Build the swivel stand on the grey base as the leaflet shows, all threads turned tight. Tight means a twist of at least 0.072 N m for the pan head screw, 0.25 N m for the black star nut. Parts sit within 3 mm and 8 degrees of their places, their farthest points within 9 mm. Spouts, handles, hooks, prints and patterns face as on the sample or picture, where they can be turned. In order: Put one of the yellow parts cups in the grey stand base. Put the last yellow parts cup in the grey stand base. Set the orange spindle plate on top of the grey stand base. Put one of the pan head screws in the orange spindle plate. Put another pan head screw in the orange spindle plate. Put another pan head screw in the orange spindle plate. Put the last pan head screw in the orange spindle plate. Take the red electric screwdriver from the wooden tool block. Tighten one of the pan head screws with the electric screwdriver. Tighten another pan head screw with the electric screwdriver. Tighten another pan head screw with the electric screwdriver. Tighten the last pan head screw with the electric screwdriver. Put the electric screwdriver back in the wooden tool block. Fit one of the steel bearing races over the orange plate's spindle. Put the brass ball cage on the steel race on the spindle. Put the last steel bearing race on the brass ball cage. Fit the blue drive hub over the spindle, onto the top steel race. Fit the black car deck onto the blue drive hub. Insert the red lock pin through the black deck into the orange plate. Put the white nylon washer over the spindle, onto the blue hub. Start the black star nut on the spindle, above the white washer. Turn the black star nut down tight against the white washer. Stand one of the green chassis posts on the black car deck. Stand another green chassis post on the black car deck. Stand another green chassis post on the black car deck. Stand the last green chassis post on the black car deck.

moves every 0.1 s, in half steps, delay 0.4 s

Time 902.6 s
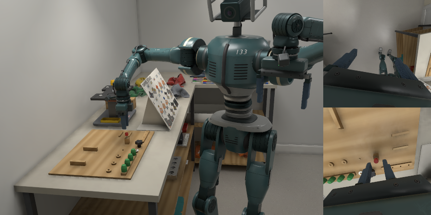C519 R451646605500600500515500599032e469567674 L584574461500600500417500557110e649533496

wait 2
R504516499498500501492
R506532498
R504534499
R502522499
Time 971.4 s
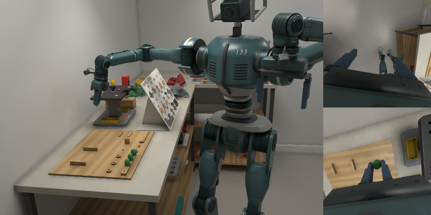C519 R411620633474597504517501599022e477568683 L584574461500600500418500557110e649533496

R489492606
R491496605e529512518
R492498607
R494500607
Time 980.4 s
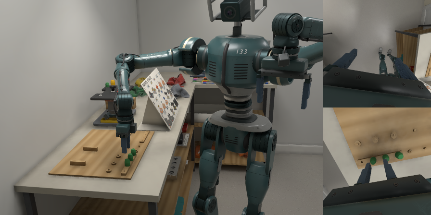C519 R458649547495600501516500599035e454568618 L584574461500600500417500557110e649532496

R500500500
hold
hold
hold
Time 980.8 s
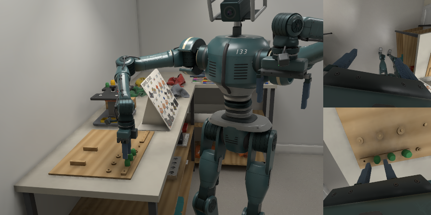C519 R459653544495600500516501599035e455571614 L584574461500600500418500557110e649532496

R500516500500500500496e501500491
R500530500
R500536500
R500536500
R500528500
R500518500
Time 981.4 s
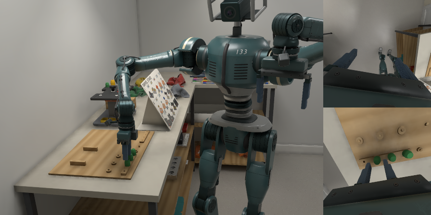C519 R459655544495600500516501599032e455571613 L585574461500600500417500556110e649533496

R500508500
hold
hold
R500500500501500497477
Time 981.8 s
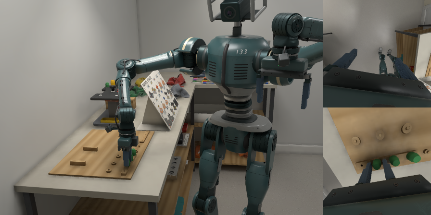C519 R459662544495600500516501599031e456574611 L584574461500600500417500557110e649533496

hold
R500500500500500500500
hold
hold
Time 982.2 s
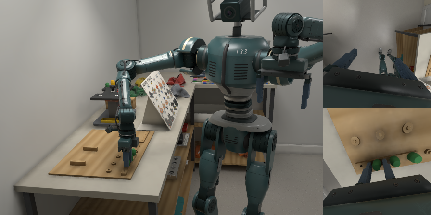C519 R459663544495600500516501599031e456575611 L584574461500600500418500557110e649533496

hold
R500486500
R499468503
R495444510
R491428524
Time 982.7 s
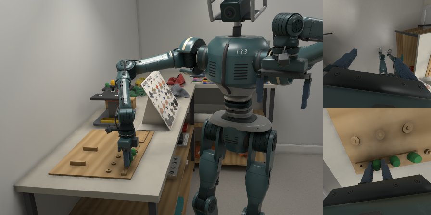C519 R459663544496600500516500599022e456575611 L584574461500600500418500557110e649533496

R479436553e489466564
R468456579e491474585
R461468596e497482595
R462470598e503484602
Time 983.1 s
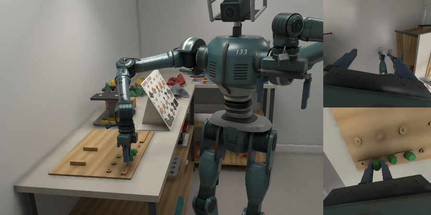C519 R458656545496600500516500599022e455572614 L584574461500600500417500557110e649533496

R461468596
R463470596
R461470596
R462470598
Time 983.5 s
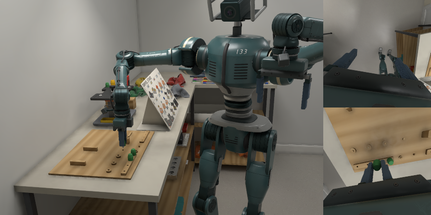C519 R453645560496600500516501599022e454566631 L584574461500600501417500556110e649532496

R461470596
R461470596
R461470596
R463470596
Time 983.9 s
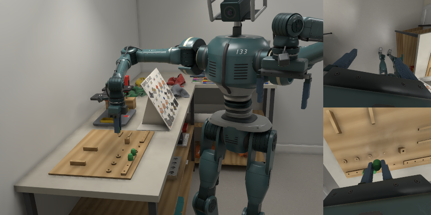C519 R445638581495600500516501599022e458565653 L584574461500600501418500557110e649532496

R464470597
R463470596e543512549
R461470596e542512546
R461472596e537512537
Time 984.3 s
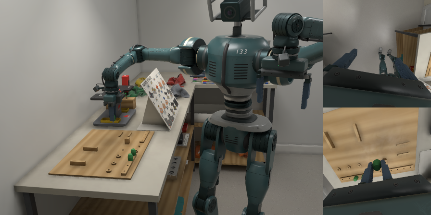C519 R436631603495600500516501599022e467566671 L584574461500600501417500557110e649532496

R464470597e536510533
R463470596e529510525
R461474596
R461478596
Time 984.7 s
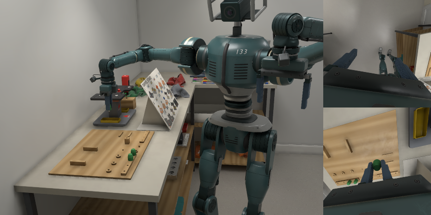C519 R428625624495600500516501599022e477568683 L584574461500600500417500557110e649532496

R462482598
R462488598
R460494601
R462498598e492500496
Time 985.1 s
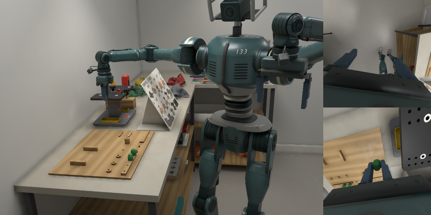C519 R420618645495600500516501599022e483570689 L584574461500600500418500557110e649532496

R466502580e489500493
R474508558e489498493
R487516531e497502497
R497520509
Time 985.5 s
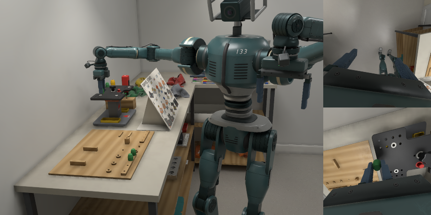C519 R412616667495600500516501599022e485569690 L584574461500600500417500557110e649532496

R500514500
hold
hold
hold
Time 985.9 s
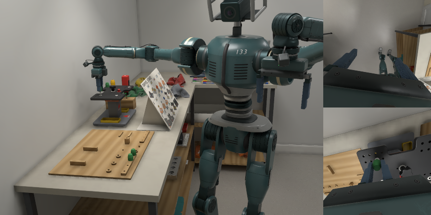C519 R407617680495600501516500599022e484569689 L584574461500600500417500557110e649532496

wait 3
R499502498
R499504498500502500500
R501510497
R502516499
R500512500
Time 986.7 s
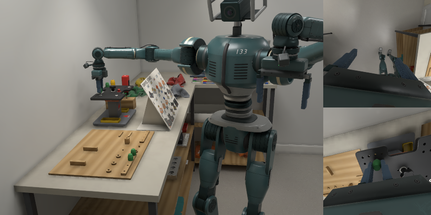C519 R407619680495600501516500599022e484570689 L584574461500600500417500557110e649532496

hold
hold
hold
R500510500
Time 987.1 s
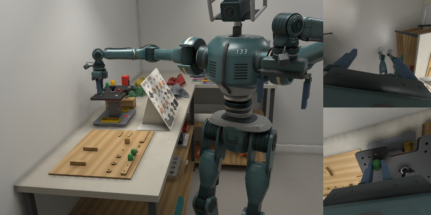C519 R407620680494600501517500599022e484570689 L584574461500600500418500557110e649532496

R500516500
R498520501
R498522501
hold
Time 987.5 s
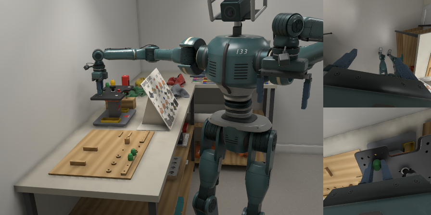C519 R407621680495600501517500599022e484570689 L585574461500600500418500557110e649532496

hold
hold
R498506501
R498498501
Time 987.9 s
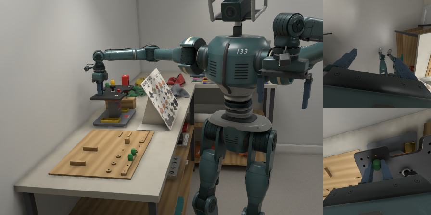C519 R407623680494600501517500599022e484570689 L585574461500600500418500557110e649532496

R500496500
hold
R500496500500500500500
hold
hold
